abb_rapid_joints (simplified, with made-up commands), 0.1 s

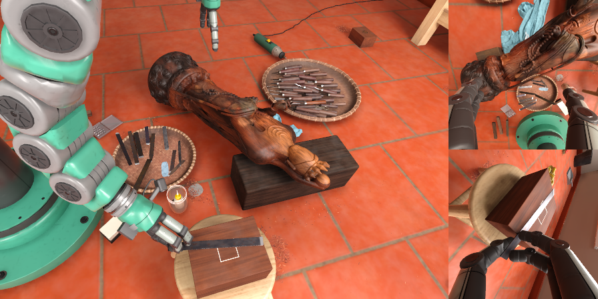R joints 12 37 -6 25 30 -26 15, 526 -375 332, 60 -45 -66, 53 -40 75, 0, tips 0 -20 142, 12 1 142, -12 -13 125. L joints -1 30 2 14 0 12 87, 707 234 457, 0 0 -100, 0 -100 0, 126, tips 0 75 145, 12 -74 147, -12 -74 147. Camera 542 -563 879, 18 60 -78, 97 -23 5
T_ROB_R: MoveAbsJ [11.9,37.0,-6.2,25.1,30.4,-25.7,15.4], v10, fine, tool0;
T_ROB_R: g_MoveTo 0.0;
T_ROB_R: Set_thumb [0.0,-20.4,142.3];
T_ROB_R: Set_index [11.5,0.6,142.2];
T_ROB_R: Set_middle [-11.5,-13.0,125.2];
T_ROB_L: MoveAbsJ [-0.7,30.1,1.8,13.5,0.0,11.9,87.1], v10, fine, tool0;
T_ROB_L: g_MoveTo 126.1;
T_ROB_L: Set_thumb [0.0,75.2,145.4];
T_ROB_L: Set_index [11.5,-74.1,146.5];
T_ROB_L: Set_middle [-11.5,-74.1,146.5];

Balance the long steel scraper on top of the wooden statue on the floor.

T_ROB_R: MoveAbsJ [11.6,36.4,-6.5,25.8,31.0,-25.8,16.5], v50, fine, tool0;
T_ROB_R: Set_thumb [0.0,-8.4,136.6];
T_ROB_R: Set_index [11.5,-4.5,139.7];
T_ROB_R: Set_middle [-11.5,-16.9,123.3];
